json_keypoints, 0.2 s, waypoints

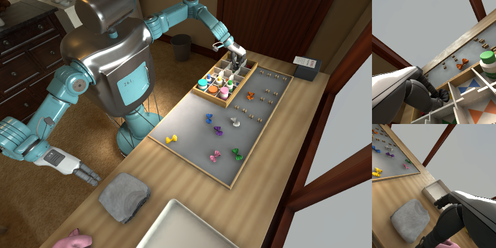R 417 -458 212, 0 0 -100, 99 17 0, 96, tips 15 -12 123, 21 106 124, 4 106 125. L 545 453 100, 14 4 -99, -96 -25 -14, 1, tips 15 -32 125, 17 -51 125, 7 -44 63. Base. Camera 850 -415 763, -39 45 -81, 81 58 -7
{"right": {"points": [416.8, -458.2, 331.8, 360.2, -468.0, 211.6, 474.5, -448.1, 212.1], "thumb": [15.0, -12.0, 123.1], "index": [21.2, 105.6, 124.2], "middle": [4.1, 106.3, 125.3]}, "left": {"points": [528.2, 448.7, 218.7, 535.0, 450.7, 98.4, 554.8, 455.8, 101.4], "thumb": [14.6, -31.7, 125.0], "index": [16.7, -51.0, 125.4], "middle": [6.7, -43.8, 63.2]}, "base": [0.0, 0.0, 0.000]}

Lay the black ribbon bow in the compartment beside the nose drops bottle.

{"left": {"points": [480.5, 420.4, 221.8, 486.6, 421.6, 101.5, 506.6, 424.3, 104.3], "thumb": [15.7, -45.9, 121.3], "index": [17.7, -44.9, 122.3], "middle": [6.7, -44.8, 62.6]}, "base": [0.1, 0.3, 0.000]}
